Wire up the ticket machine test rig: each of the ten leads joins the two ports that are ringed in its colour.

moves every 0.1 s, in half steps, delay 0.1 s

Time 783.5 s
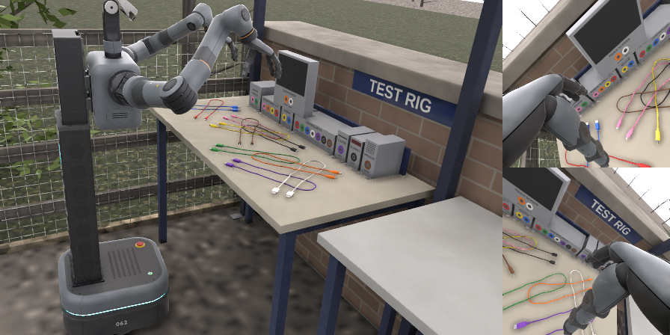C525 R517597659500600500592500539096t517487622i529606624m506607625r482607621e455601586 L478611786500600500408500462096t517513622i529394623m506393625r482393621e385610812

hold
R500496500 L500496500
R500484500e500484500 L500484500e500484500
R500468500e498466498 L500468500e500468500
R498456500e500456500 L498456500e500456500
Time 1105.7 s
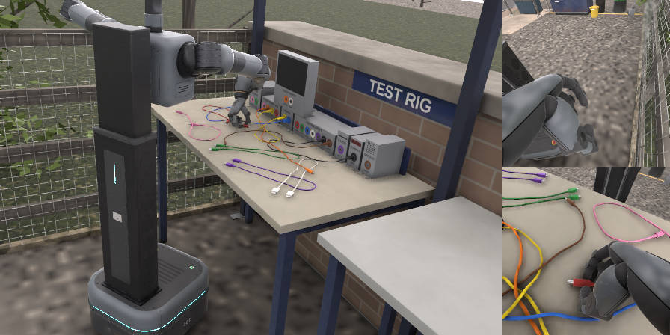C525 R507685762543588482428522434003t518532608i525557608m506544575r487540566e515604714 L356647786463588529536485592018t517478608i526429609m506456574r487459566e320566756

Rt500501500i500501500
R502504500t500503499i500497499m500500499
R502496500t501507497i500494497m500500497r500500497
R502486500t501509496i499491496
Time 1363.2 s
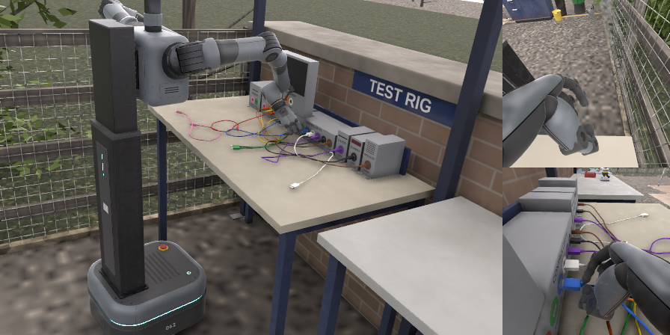C525 R568675727554583516521505402000t517535608i524552609m506544569r487540560e522578682 L394647804474588539564485575018t517478608i526430609m506456575r487460567e350566788

R506500505m500500497r500501497
R507498507i499493496m500500497
R511498507t502509496i499492495m500500497
R515500510t502510495i499491494m500501498r500501499
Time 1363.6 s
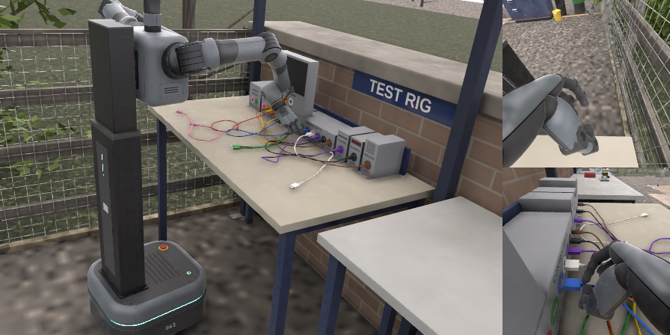C525 R568675727554583516521505402000t516535607i524552609m506544565r487541558e522578682 L394647804475588539564485575018t517478608i526430609m506456575r487460567e350566788

R517502510t503513494i499488493
R519502512t503514493i499487492m500501499r500501499
R521502514t504516492i499486491r500501499
R524502517
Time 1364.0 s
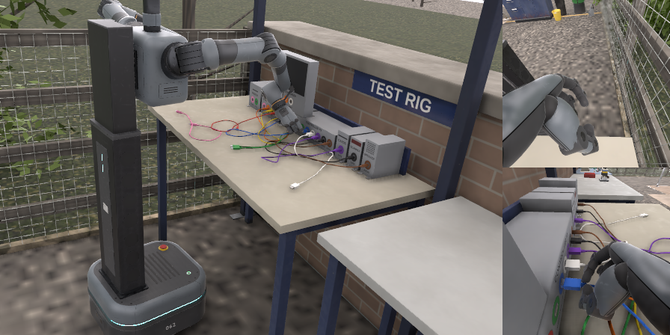C525 R568675727554583516521505402000t516536607i524552608m506545564r486542556e522579683 L393647804475588540564485575018t517478608i526430609m506456575r487460567e350566788

R526502519
R528502519t503515492 L506502505
R532502522 L506502505
hold
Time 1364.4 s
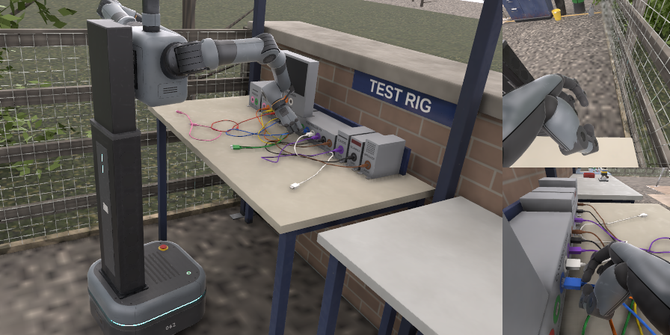C525 R569675728554583515520505402000t515537607i525554608m506545563r486543556e522580683 L393647803475588540564485575018t517478608i526430609m506456575r487460567e350566788

hold
hold
hold
R514500516
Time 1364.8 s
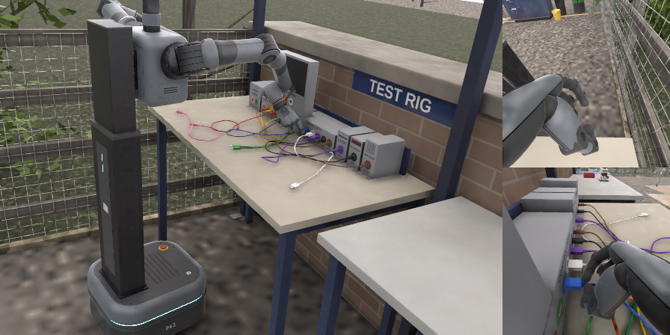C525 R569675728554583515520505402000t515537607i525554608m506545563r486543556e522580683 L393647803475588540564485575018t517478608i526430609m506456575r487460567e350566788

R505500511
R499502508
R495502506
R494500503t503508495i499491494m500499502r500499502 L502502502
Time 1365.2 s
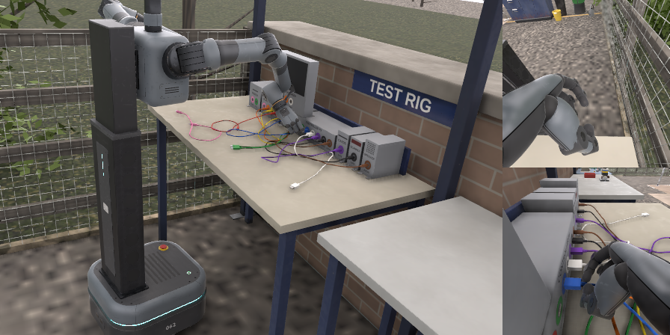C525 R569675728554582516521505402000t515538607i525553609m506545563r486543556e522579683 L394647804474588539564485575018t517478608i526430609m506456575r487460567e350566788

Rt502498499i500502498m500498507r500497506
Rt502491502i501510500m500500508r500499507
Rt501490501i501511500m500501507r500500507
R498500500i501509501m500500505r500500505 L500500500
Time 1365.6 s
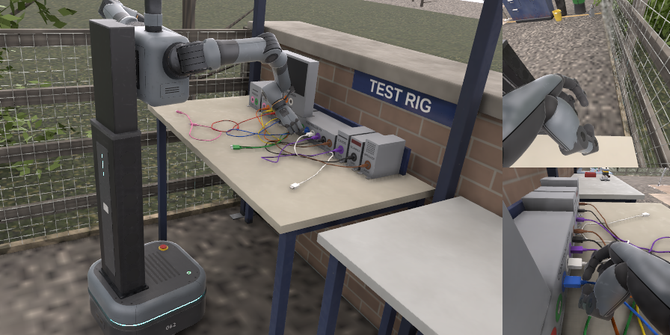C525 R568675729554583516522505402006t517531608i525561608m506544571r487541563e522578683 L394647804474588539564485575018t517478608i526430609m506456575r487460567e350566788

Ri500503501
Rt500499500
Rm500500501
hold
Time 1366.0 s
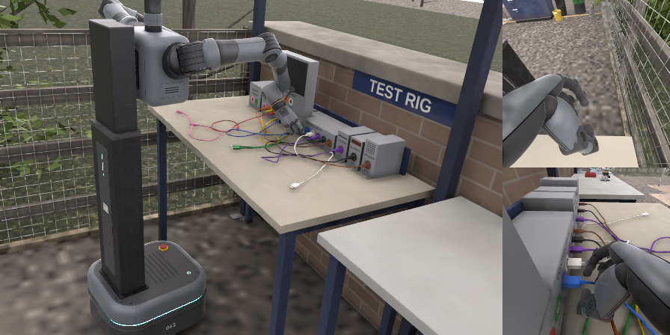C525 R568675728554583516521505402010t517528608i526565609m506543574r487541566e522579683 L394647804474588539564485575018t517478608i526430609m506456575r487460567e350566788

hold
R498498502 L498500500
R498496502
R490486495
R477474487500504500500t500498500i500503500
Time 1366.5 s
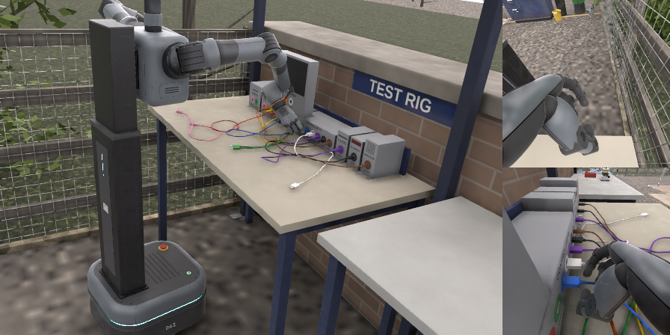C525 R568674728554583516521505402010t517528608i526564609m506544575r487541566e522577682 L394647804474588539564485575018t517478608i526430609m506456575r487460567e350566788

R460460480500516502500t500496500i500505500
R447450474500530502500
R441452471502542502500
R443462474502552502500
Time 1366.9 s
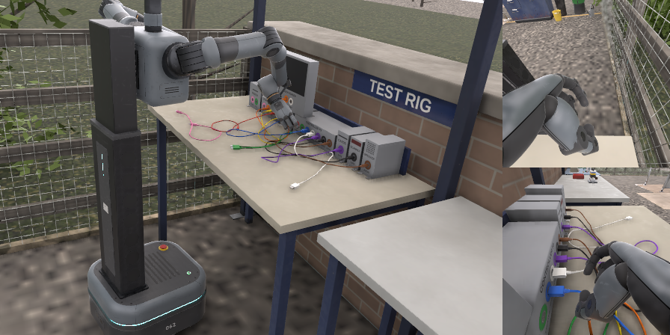C525 R560667724555583510510506401015t517525608i526569609m506544575r487541566e523572680 L394647804474588539564485575018t517478608i526430609m506456575r487460567e350566788

R446470476500558502500
R450476478500560502500
R454480481500560502500
R456484481502560502500
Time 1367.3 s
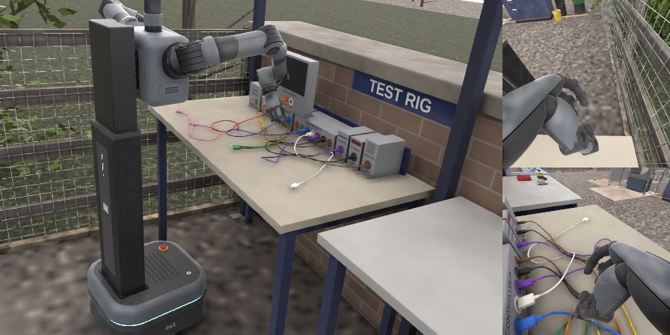C525 R546659717553584486464507407016t517524608i526569609m506544575r487541566e523572678 L394647804474588539564485575018t517478608i526430609m506456575r487460567e350566788

R460486480502560500500e507506487
R462488482502558500500
R464490484502558502500
R464492482502560502500
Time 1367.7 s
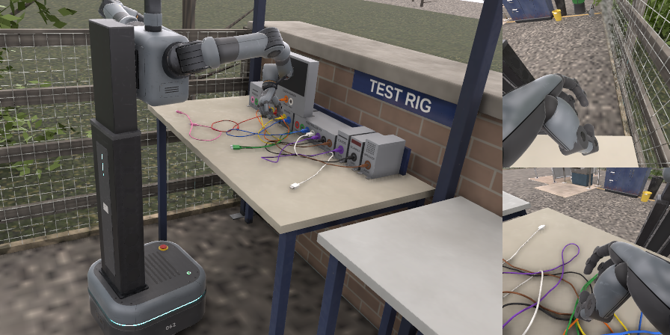C525 R537656712541585466427508432016t517524608i526569609m506544575r487541566e525574674 L394647804474588539564485575018t517478608i526430609m506456575r487460567e350566788

R466494482502560500500
R466498482502558500500
R468498484502558500500
R468500484502558500500
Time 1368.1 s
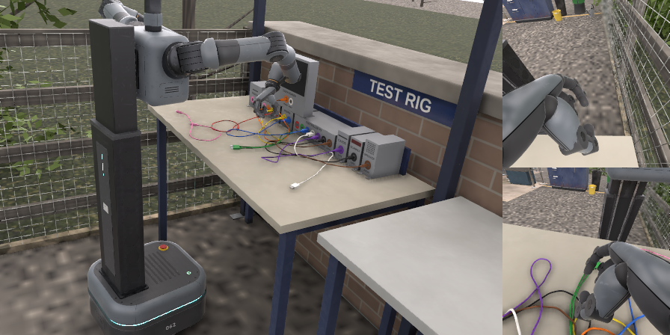C525 R528655708522585453405509471016t517524608i526569609m506544575r487541566e529575665 L394647804474588539564485575018t517478608i526430609m506456575r487460567e350566788

R469500485502558500500
R472502483502558500500
R472504483502558500500e505490432
R472506483502558498500
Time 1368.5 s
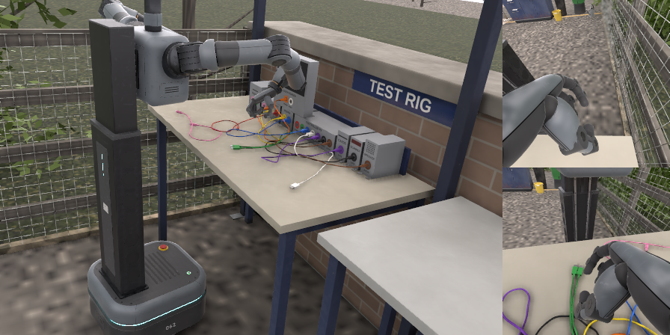C525 R521655705500586449402509515016t517524608i526569609m506544575r487541566e531575652 L394647804474588539564485575018t517478608i526430609m506456575r487460567e350566788

R473506485502558498500
R475508485502560498500
R477510485502560498500
R478512483502558498500
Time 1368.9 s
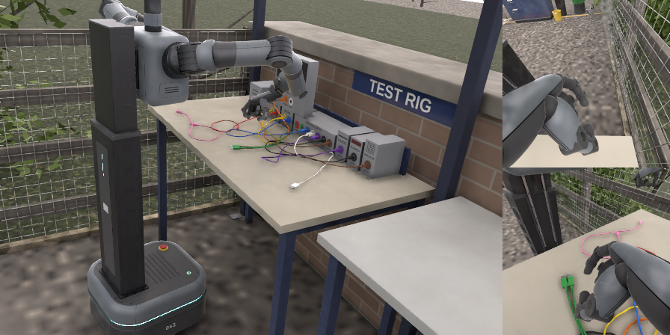C525 R515656702482587453415511552016t517524608i526569609m506544575r487541566e531574640 L394647804474588539564485575018t517478608i526430609m506456575r487460567e350566788

R478516483502558498500
R479518486502558498500
R481522488500558498500
R485524490500558498500
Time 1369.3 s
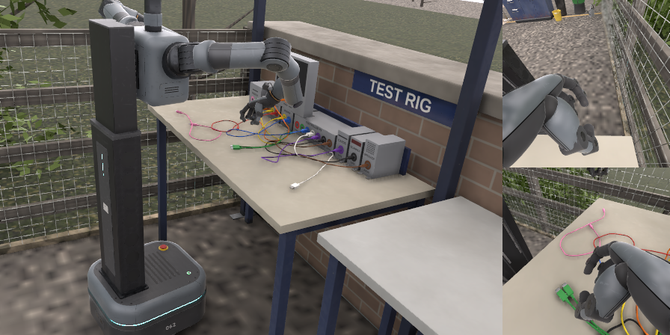C525 R510660699465588467447511584016t517524608i526569609m506544575r487541566e527573623 L394647804474588539564485575018t517478608i526430609m506456575r487460567e350566788

R487532491500558498500
R491540491500556498500
R496548496500548498500
R502554498500536498500
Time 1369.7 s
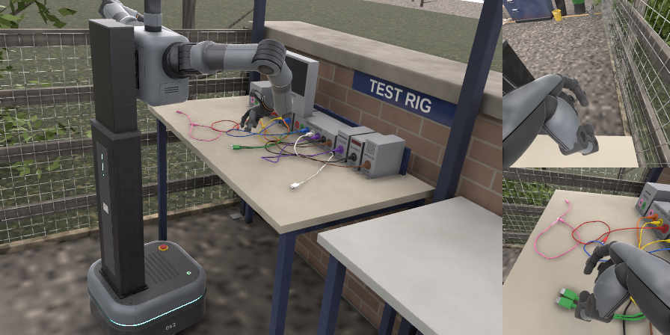C525 R507667698455588484488512599016t517524608i526569609m506544575r487541566e522574611 L394647804474588539564485575018t517478608i526430609m506456575r487460567e350566788

R506550503500520500500
R508540505500506500500
R506522503
hold
